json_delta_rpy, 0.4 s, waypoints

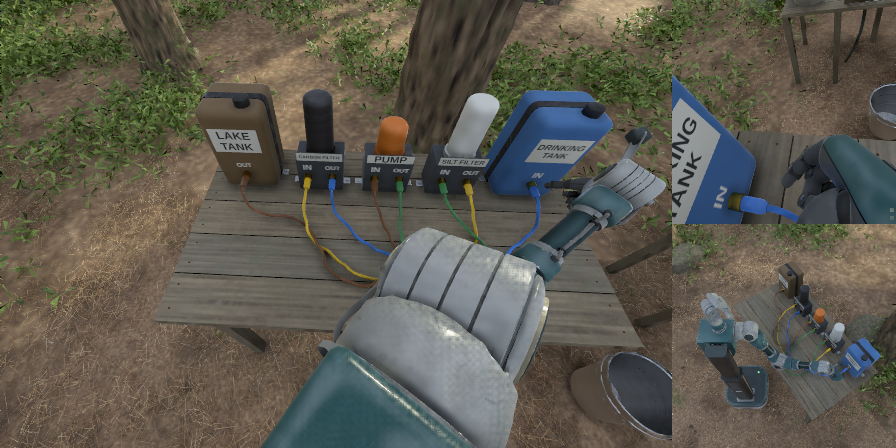R -89 -768 940, 58 -43 -69, -80 -47 -37, 32, tips 15 14 124, 15 79 125, 7 43 74, -10 41 65, -21 40 59. Base. Head -53 56. Camera 92 -63 1460, 34 -44 -83, -80 -60 0

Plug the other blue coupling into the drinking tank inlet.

{"arm": {"position": {"x": -34.5, "y": 50.6, "z": 43.3}, "rotation": {"roll": 0.0, "pitch": -0.1, "yaw": 0.4}, "thumb": {"thumb_x": 0.2, "thumb_y": 0.0, "thumb_z": -0.1}, "index": {"index_x": 0.0, "index_y": 0.2, "index_z": 0.0}, "middle": {"middle_x": 0.0, "middle_y": 0.0, "middle_z": 0.4}, "ring": {"ring_x": 0.0, "ring_y": 0.0, "ring_z": 0.3}, "little": {"little_x": 0.6, "little_y": 0.0, "little_z": 0.6}}, "base": {"forward": 0.1, "left": -0.1, "turn_left": 0.0}}
